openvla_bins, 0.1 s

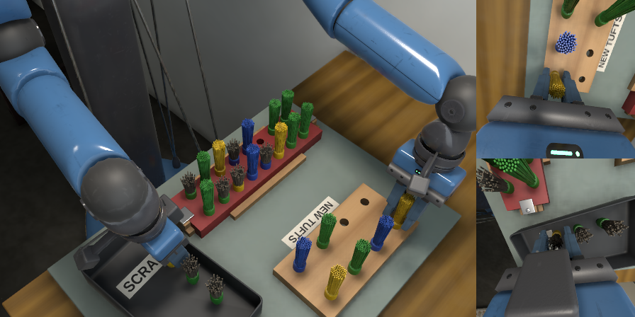R -104 141 754, 17 47 87, 70 56 -44, 33. L 265 92 789, -17 74 65, -70 -56 44, 25. Base. Camera 1549, 0 -62 -78

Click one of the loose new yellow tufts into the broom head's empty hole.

128 127 127 128 128 128 90 128 125 125 128 128 128 1 128 128 128
